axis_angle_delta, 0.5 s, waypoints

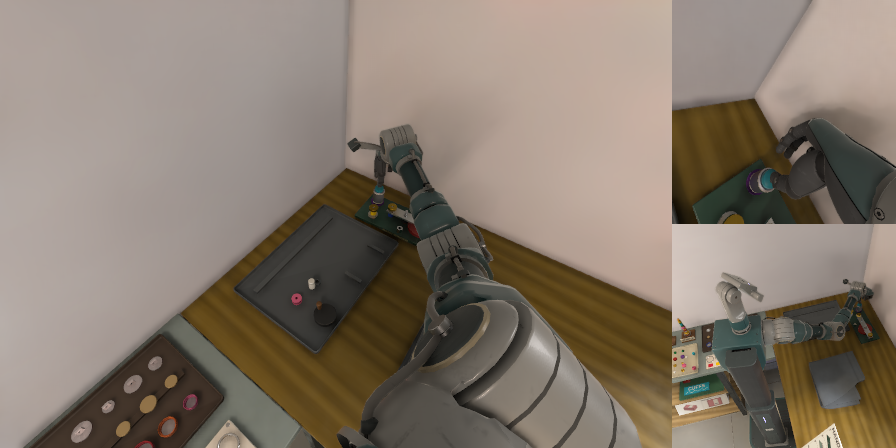R 512 -666 92, 1 1 -100, 64 -76 0, 27, tips 15 25 125, 24 67 125, 6 68 125, -10 40 66, -22 39 60. Base. Head -46 48. Camera 102 -55 684, 47 -48 -74, -72 -70 0

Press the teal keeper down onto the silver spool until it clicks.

position: -1.0 1.1 0.3; rotation: -1.00 0.06 0.01 0.8; gripper: 2.4; thumb: -0.1 0.3 0.0; index: 0.0 0.0 0.0; middle: 0.0 0.0 0.0; ring: 0.0 0.0 0.0; little: 0.1 0.0 0.0
base: 0.0 0.0 0.0
